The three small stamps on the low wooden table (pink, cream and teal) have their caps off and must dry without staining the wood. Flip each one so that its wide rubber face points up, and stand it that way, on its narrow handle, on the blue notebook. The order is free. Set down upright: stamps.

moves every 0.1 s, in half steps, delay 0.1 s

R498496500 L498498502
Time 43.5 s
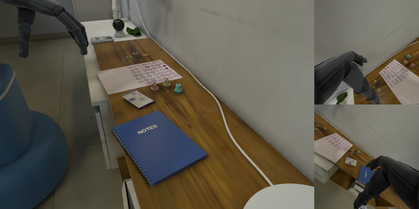C533 R443537365500600500594500533096t517487622i529606624m506607625r482607621e362509309 L460499466500600500406500467096t517513622i529394623m506393625r482393621e397467525

Rm500498500
Rm500481499r501490501
Rm500456486r504458495
Ri500499500m500445464r505437468
Rm500459458r504449449
Rm500482469r501477454 L498496500
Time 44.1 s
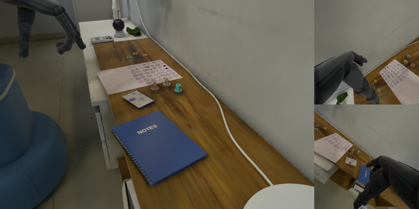C533 R443537365500600500594500533073t517487622i529605624m506548592r487543591e362509309 L460499466500600500406500467096t517513622i529394623m506393625r482393621e397467525

hold
Rm500498494
Ri500499501m500500496r500500498
R504498504t500506502i499489502
R513500511500502500500t500511502i498484502
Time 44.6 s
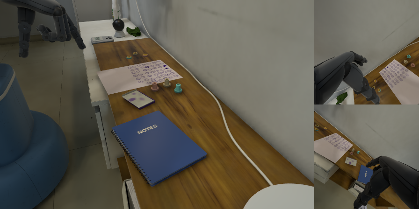C533 R444537366500600500594500533065t517490623i528598625m506544576r487540567e363509309 L460499466500600500406500467096t517513622i529394623m506393625r482393621e397467525

R531502520502504500500t500512501i499487500
R548504529504506500500t500512500i499491499
R565506539504508500500t500510500i499490500
R579508550506510500500t500512500i499488500
R584510554506510500500t500512500i499489500
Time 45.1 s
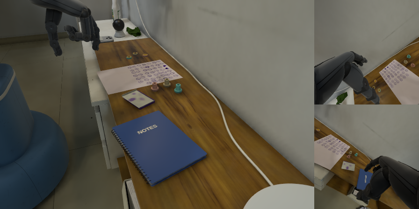C533 R458540374499600503596500527039t517507624i527581625m506544575r487540567e380516317 L460499466500600500406500467096t517513622i529394623m506393625r482393621e397467525

R584508554506510500500t500510500i500495500
R587508552506510500500t500499500i500498500
R586510554508510501500t500508499i499488498m500500498r500501498
R584510554508510499500t500499500i500499500m500500499r500500499
R583508552506512498500t500504500
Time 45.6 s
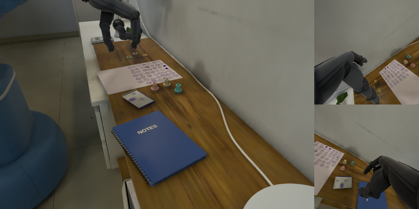C533 R483543389498600509598501518023t517517623i526569624m506544574r487540566e400520335 L460499466500600500406500467096t517513622i529394623m506393625r482393621e397467525

R583508552506512498500m500500501r500500501
R581510552506510498500
R579510550506510498500
R579510550506510498500
R573508545506510498500
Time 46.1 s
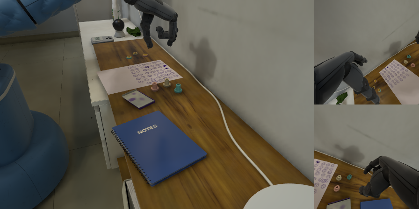C533 R505547402498599515600500508025t517518624i526574625m506544575r487540567e416517354 L460499466500600500406500467096t517513622i529394623m506393625r482393621e397466525

R563508541506508498500
R546506531504506498500
R529502520502504498500
R515500509502504498500
hold
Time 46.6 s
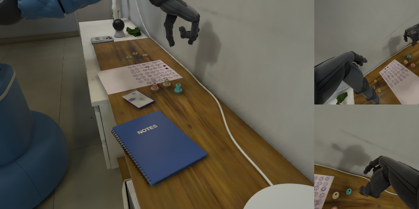C533 R517548410499598518600500503024t517518624i526574625m506544575r487540567e424512364 L460499466500600500406500467096t517513622i529394623m506393625r482393621e397466525

R498498502
hold
hold
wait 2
R498494498
hold
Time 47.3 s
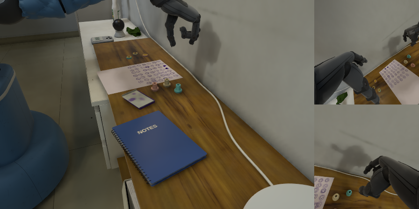C533 R517548410500598518600500502024t517518624i526574625m506544575r487540567e424512364 L460499466500600500406500467096t517513622i529394623m506393625r482393621e397467525

hold
hold
R496502500 L498504500e500520496
R496518500e501522508 L498518500e505556492
R498536500e503544512 L498534500e509586489
R498550500e503556512 L500548502500500502500e511600487
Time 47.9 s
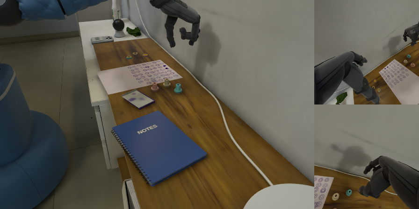C533 R517551410500598518600500502024t517518624i526574625m506544575r487540567e424517365 L460502466500600500406500467096t517513622i529394623m506393625r482393621e397477523

R498554502500500500500e503556510 L500554502e509602485
R498544502e505552508 L498546500e509588487
R498538500e505550508 L498540500e511576489
R498534500500500500500e506550506 L498534500e513570491
R498534500e508550507 L498536500e513572489
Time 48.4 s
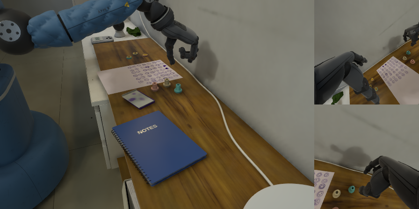C533 R517565410500598518600500502024t517518624i526574625m506544575r487540567e424533366 L460516467499600500406499467096t517513622i529394623m506393625r482393621e400500520

R500534500e506550506 L496536500e511574487
R498532500e506550506 L496534500e513570487
R498524500e506550506 L496526498e518550497
R498510500500500498500e507542509 L496514500500500498500e522526508
R498496500e505520508 L496498500e513504509
